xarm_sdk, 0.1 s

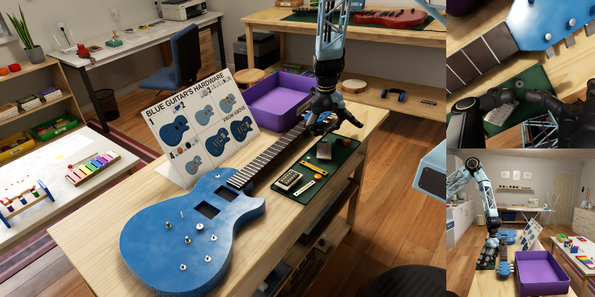R 581 -13 47, -2 -6 -100, -37 -93 7, 14, tips 0 -20 158, 30 125 157, 0 18 160, -30 122 159. Camera -12 812 698, 70 -43 -57, -59 -80 -12
arm.set_servo_cartesian([581.2, -12.6, 47.2, 176.1, -0.3, -21.9])
arm.set_gripper_position(79)
arm.move_thumb(0.0, -19.8, 157.6)
arm.move_index(30.3, 124.5, 156.8)
arm.move_middle(0.0, 17.6, 160.4)
arm.move_ring(-30.3, 122.0, 159.4)

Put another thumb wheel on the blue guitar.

arm.set_servo_cartesian([582.4, -13.3, 31.1, 176.1, -0.3, -20.9])
arm.set_gripper_position(80)
arm.move_thumb(0.0, -20.1, 157.7)
arm.move_index(30.3, 124.2, 156.8)
arm.move_middle(0.0, 17.4, 160.2)
arm.move_ring(-30.3, 125.1, 156.4)
